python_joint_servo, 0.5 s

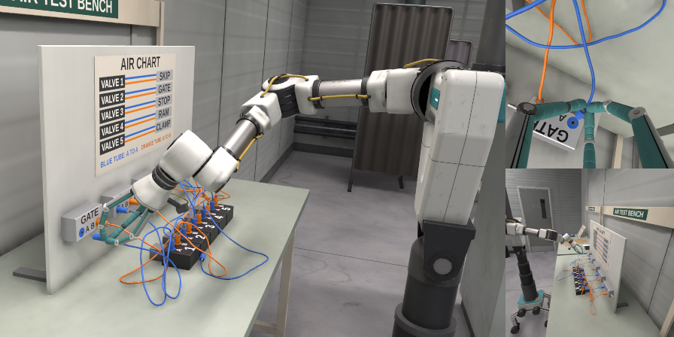R joints 83 20 -111 97 37 -67 10, 711 20 138, 63 0 -78, 4 100 3, 1, tips 0 -13 199, 1 0 199, -7 4 198. Torso joints 486. Base. Camera 183 948 607, 21 -94 -26, -97 -23 7
arm.servo_j([1.447, 0.341, -1.946, 1.686, 0.651, -1.166, 0.181])
arm.gripper.move(0.001)
arm.move_thumb(0.000, -0.013, 0.199)
arm.move_index(0.001, 0.000, 0.199)
arm.move_middle(-0.007, 0.004, 0.198)
torso.move(0.486)
base.move(0.000, 0.000, 0.000)

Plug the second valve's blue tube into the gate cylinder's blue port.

arm.servo_j([1.451, 0.318, -1.932, 1.605, 0.686, -1.127, 0.130])
arm.move_thumb(0.000, -0.007, 0.198)
arm.move_index(-0.007, -0.005, 0.196)
arm.move_middle(-0.001, 0.000, 0.196)
